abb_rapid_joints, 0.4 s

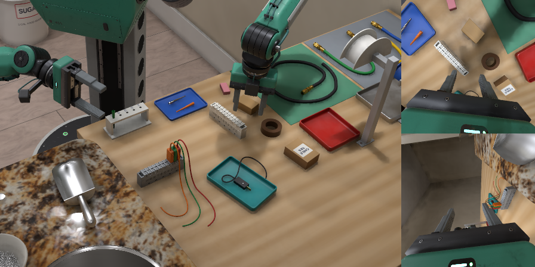R joints 67 16 -72 111 -149 28 -53, 529 209 1050, 33 94 -7, 2 -8 -100, 68. L joints 41 118 -49 129 105 -74 21, 311 525 940, -1 -2 -100, -8 100 -2, 54. Torso joints 549. Camera 1530 644 1973, -72 -14 -68, -25 97 7
T_ROB_R: MoveAbsJ [66.6,16.1,-72.2,111.1,-149.4,27.9,-53.3], vmax, fine, tool0;
T_ROB_R: g_MoveTo 68.0;
T_ROB_L: MoveAbsJ [40.7,118.4,-49.1,128.8,105.2,-73.8,21.0], vmax, fine, tool0;
T_ROB_L: g_MoveTo 54.5;
Set_torso [549.3];

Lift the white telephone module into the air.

T_ROB_L: MoveAbsJ [37.9,118.3,-47.4,129.8,112.9,-74.5,44.3], vmax, fine, tool0;
T_ROB_L: g_MoveTo 51.5;
